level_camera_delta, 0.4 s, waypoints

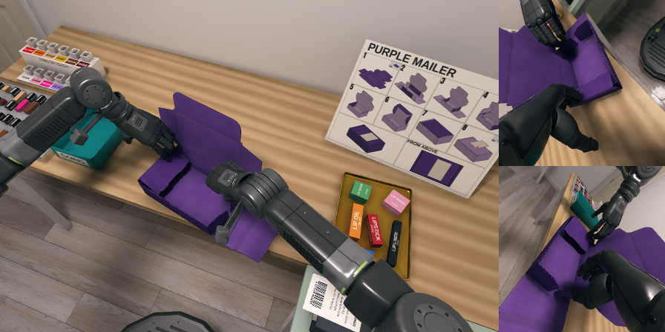R -45 664 373, 7 96 26, -80 -10 59, 27, tips 16 26 124, 21 68 126, 4 67 125, -12 69 122, -27 70 109. L -261 661 509, -17 95 27, -93 -25 26, 84, tips 15 4 124, 21 -99 125, 3 -92 122, -12 -98 122, -28 -98 105. Base. Camera 754, 1 83 56, 100 -2 0

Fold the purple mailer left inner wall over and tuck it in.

R520488478492530518503t500498500i500502500m500502500r500502500l500501500 L497516501500499506508t500499501i499520502m498465495r500500500
